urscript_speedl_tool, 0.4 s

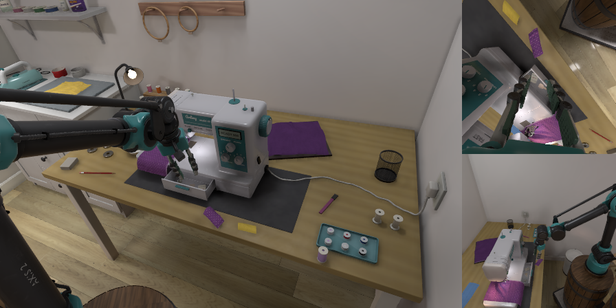R -203 608 702, 12 99 13, -97 14 -20, 37. Camera 795, -6 62 79, 100 10 0

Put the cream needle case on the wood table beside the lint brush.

speedl(in_tool([-0.083, -0.024, 0.152, -0.15, -0.32, 0.60]), a=5)
rq_move(174)
